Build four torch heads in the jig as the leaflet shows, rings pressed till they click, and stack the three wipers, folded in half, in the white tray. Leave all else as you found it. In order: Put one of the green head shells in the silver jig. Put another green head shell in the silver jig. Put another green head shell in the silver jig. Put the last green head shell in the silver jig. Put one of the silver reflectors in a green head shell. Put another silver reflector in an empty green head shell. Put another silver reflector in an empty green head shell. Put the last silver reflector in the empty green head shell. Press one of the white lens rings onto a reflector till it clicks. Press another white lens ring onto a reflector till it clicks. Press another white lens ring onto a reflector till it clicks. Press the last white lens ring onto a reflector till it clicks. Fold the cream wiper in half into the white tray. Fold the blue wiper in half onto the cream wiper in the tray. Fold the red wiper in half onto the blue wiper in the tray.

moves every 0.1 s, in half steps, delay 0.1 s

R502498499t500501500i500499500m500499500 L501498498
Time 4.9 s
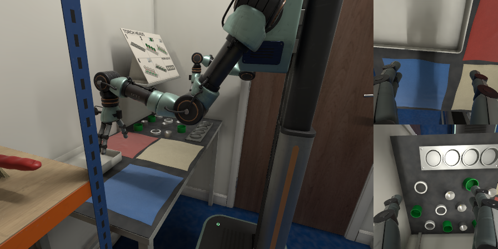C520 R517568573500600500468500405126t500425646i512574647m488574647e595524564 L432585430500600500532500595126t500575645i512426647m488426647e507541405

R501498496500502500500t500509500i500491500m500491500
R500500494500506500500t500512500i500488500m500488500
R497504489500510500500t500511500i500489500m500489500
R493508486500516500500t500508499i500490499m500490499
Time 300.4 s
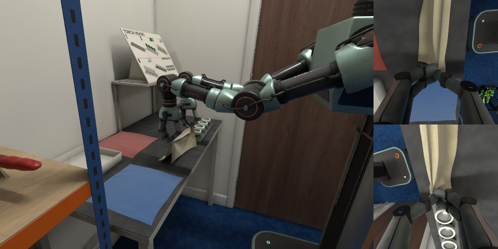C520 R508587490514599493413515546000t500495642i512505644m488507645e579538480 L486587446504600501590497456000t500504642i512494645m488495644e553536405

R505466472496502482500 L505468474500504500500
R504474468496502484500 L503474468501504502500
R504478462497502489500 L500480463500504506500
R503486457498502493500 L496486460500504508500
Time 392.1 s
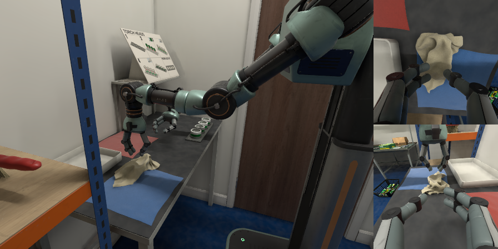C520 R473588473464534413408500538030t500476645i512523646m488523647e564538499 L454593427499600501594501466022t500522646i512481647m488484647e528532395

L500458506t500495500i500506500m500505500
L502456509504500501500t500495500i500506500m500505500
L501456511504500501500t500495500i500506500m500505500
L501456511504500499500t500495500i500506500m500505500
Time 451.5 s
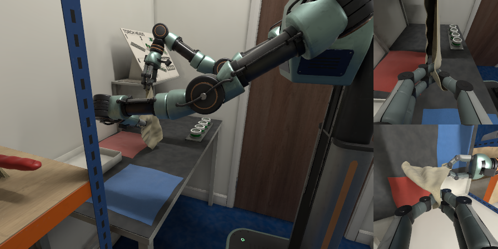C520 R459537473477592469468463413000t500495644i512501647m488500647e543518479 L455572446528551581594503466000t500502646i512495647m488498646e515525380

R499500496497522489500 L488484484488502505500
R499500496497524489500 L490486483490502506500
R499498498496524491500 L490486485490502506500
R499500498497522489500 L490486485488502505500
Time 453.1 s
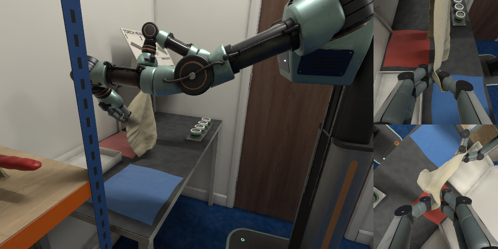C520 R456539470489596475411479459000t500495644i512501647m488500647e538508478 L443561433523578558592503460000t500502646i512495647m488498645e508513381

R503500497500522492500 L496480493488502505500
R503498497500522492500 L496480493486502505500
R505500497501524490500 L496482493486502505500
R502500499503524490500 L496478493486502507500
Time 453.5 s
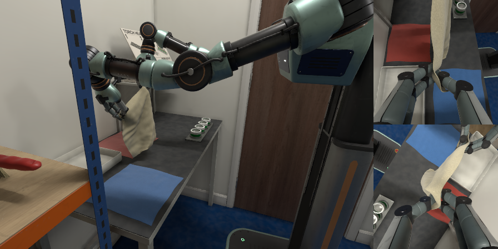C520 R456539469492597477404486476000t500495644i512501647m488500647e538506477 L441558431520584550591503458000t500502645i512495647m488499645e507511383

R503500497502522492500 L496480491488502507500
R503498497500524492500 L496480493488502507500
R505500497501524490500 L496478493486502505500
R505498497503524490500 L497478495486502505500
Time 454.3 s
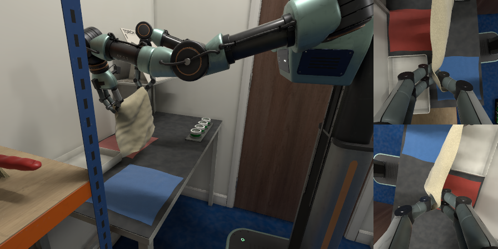C520 R456540468498598481401500510000t500495644i512501647m488500647e536501476 L437550428514594532590502455000t500501645i512495647m488499645e506505387

R507498498504524493500 L501476498486504507500
R507498498504524493500 L501476498486502507500
R507500498504524493500 L501478498486502507500t500472480
R507498498504522493500 L501478498486502507500
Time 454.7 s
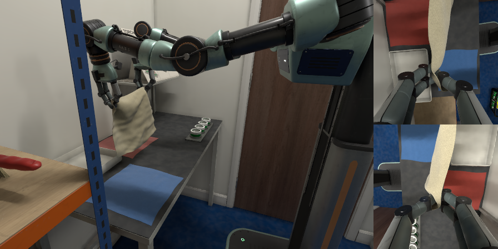C520 R457540467500599484404505528000t500495644i512501647m488500647e535499475 L436546427510597521588501453000t500501645i512495647m488499645e506502390

R507498498502522492500 L501478498486502505500
R507498498502520494500 L501482498488502505500
R507500498502516494500 L502484499491502504500
R507498498503512497500 L502488499493500502500
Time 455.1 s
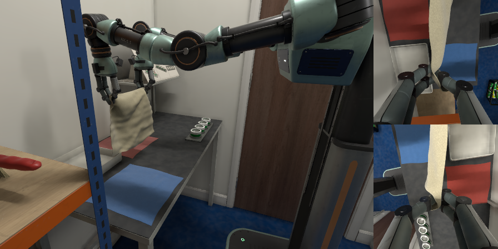C520 R457541467503599486410509543000t500495644i512501647m488500647e534496475 L435542427506599512588500452000t500501645i512495647m488499645e506499393

R506496500502508499500 L502492499495500503500
L504496499
hold
hold
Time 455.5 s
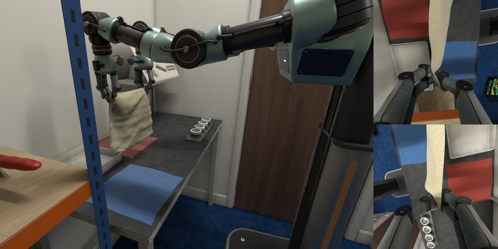C520 R457541466504599487412510547000t500495644i512501647m488500647e534495475 L435541427505599509588500452000t500501645i512495647m488499645e506498394

hold
hold
R506498500 L507498498
R508498500
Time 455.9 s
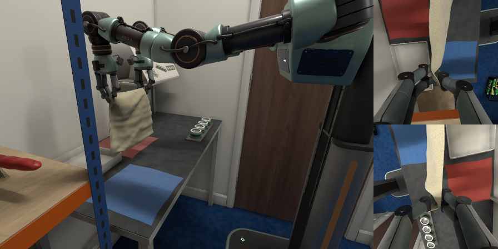C520 R457541467504599487412510547000t500495644i512501647m488500647e534495475 L435541427505599509588500452000t500501645i512495647m488499645e506498394

hold
hold
hold
hold
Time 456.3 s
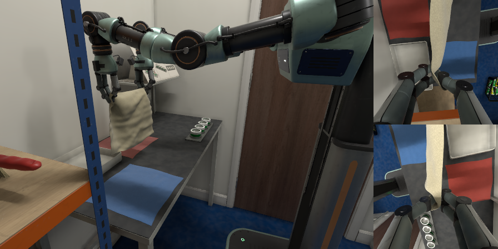C520 R458541467504599487412510547000t500495644i512501647m488500647e534496475 L435541426505599509588500452000t500501645i512495647m488499645e506498394

hold
hold
hold
hold
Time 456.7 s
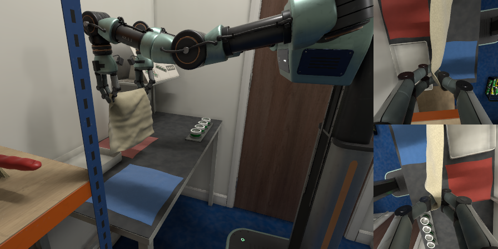C520 R458541467504599487412510547000t500495644i512501647m488500647e534496475 L435541426505599509588500452000t500501645i512495647m488499645e506498394

hold
hold
hold
hold
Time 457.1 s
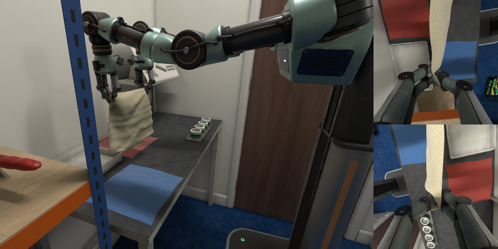C520 R458541467504599487412510547000t500495644i512501647m488500647e534496475 L435541426505599509588500452000t500501645i512495647m488499645e506498394

hold
hold
hold
hold
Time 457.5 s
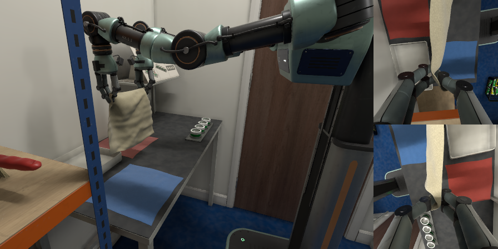C520 R458541467504599487412510547000t500495644i512501647m488500647e534496475 L435541426505599509588500452000t500501645i512495647m488499645e506498394

hold
hold
hold
hold
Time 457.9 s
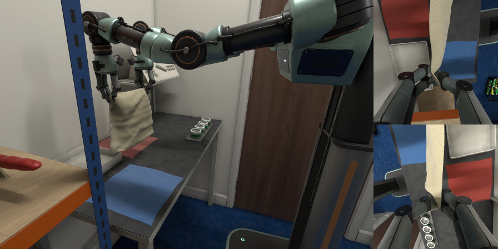C520 R458541467504599487412510547000t500495644i512501647m488500647e534496475 L435541426505599509588500452000t500501645i512495647m488499645e506498394

hold
hold
hold
hold
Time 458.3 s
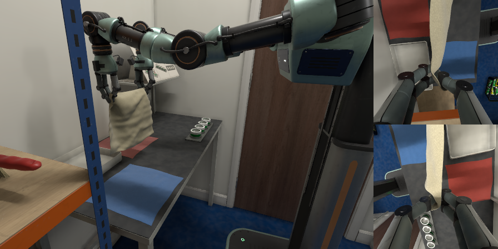C520 R458541467504599487412510547000t500495644i512501647m488500647e534496475 L435541426505599509588500452000t500501645i512495647m488499645e506498394

hold
hold
hold
hold
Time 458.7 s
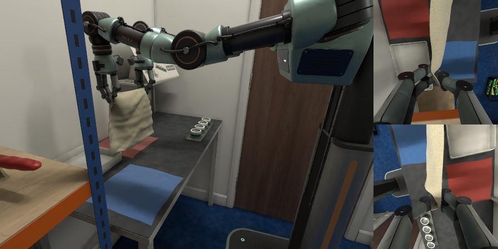C520 R458541467504599487412510547000t500495644i512501647m488500647e534496475 L435541426505599509588500452000t500501645i512495647m488499645e506498394

hold
hold
hold
hold
hold
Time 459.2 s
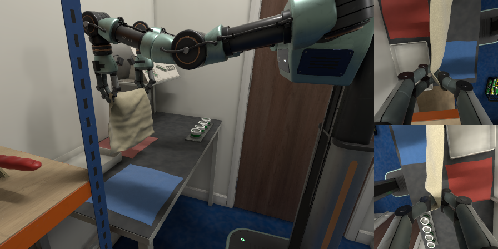C520 R458541467504599487412510547000t500495644i512501647m488500647e534496475 L435541426505599509588500452000t500501645i512495647m488499645e506498394

hold
hold
hold
hold
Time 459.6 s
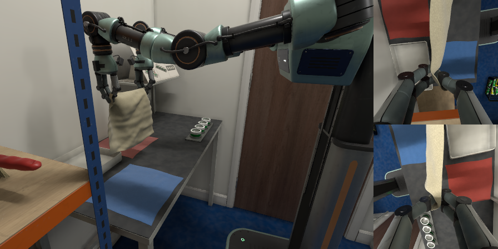C520 R458541467504599487412510547000t500495644i512501647m488500647e534496475 L435541426505599509588500452000t500501645i512495647m488499645e506498394

hold
hold
hold
hold
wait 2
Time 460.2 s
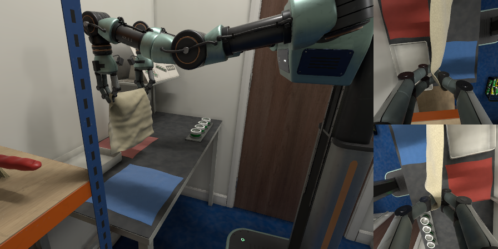C520 R458541467504599487412510547000t500495644i512501647m488500647e534496475 L435541426505599509588500452000t500501645i512495647m488499645e506498394

hold
hold
hold
hold
